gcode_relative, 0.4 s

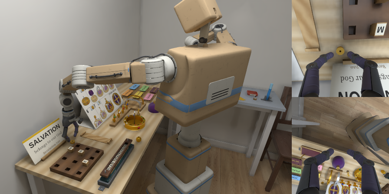R 323 -279 220, 0 0 -100, -77 63 0, 34, tips 0 -26 146, 0 25 147. L 404 523 43, -1 0 -100, -55 83 0, 36, tips 0 26 146, 0 -26 147. Base. Camera -549 753 725, 72 -56 -42, -60 -80 4

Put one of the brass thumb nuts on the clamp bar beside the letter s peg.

T1 G91 G1 X0.0 Y0.0 Z0.0 A0.0 B0.0 C0.0 S33.8
T2 G91 G1 X0.3 Y-0.2 Z-4.2 A0.0 B0.0 C0.0 S35.4
